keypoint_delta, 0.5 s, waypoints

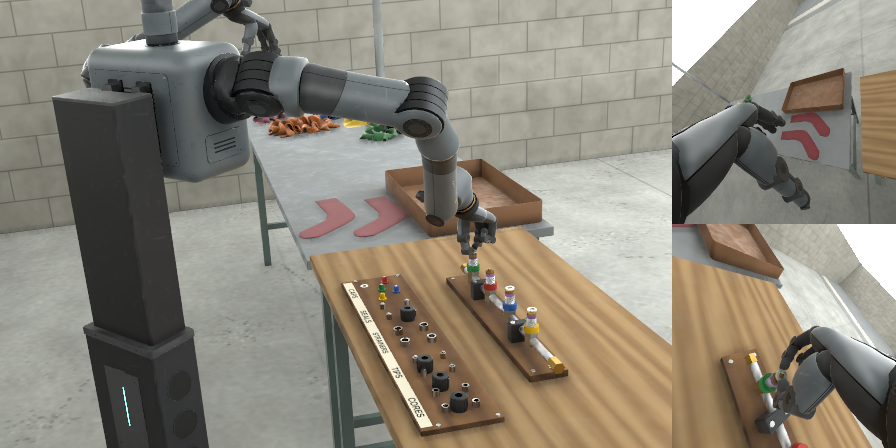R 275 744 1829, 1 100 -2, 69 1 73, 5, tips 17 29 108, 25 58 109, 6 44 66, -13 42 58. L -218 310 2186, 0 100 0, -61 0 -79, 96, tips 17 13 122, 29 -106 123, 6 -107 125, -18 -107 121. Base. Camera 841, -2 34 94, 100 7 0

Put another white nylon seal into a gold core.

R501502500496499495503500503t500497500i500505500m500500500r500499501 L501500500 B500500500
